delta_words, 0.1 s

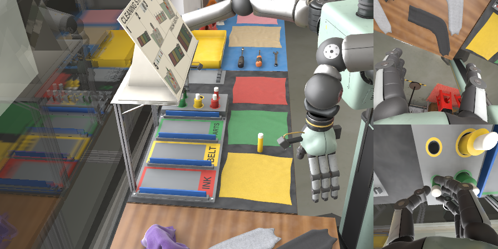R -80 1011 1708, 0 100 0, -16 0 -99, 22, tips 0 -20 145, 23 6 144, 0 20 146, -23 6 144. L 259 721 779, 0 100 0, -17 0 99, 126, tips 0 76 145, 23 -74 147, 0 -74 147, -23 -74 147. Base. Camera 1097, -4 58 81, 100 7 0

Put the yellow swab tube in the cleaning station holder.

R right 0 open 18t500490500i500519502m500510500r500519502 B500500500
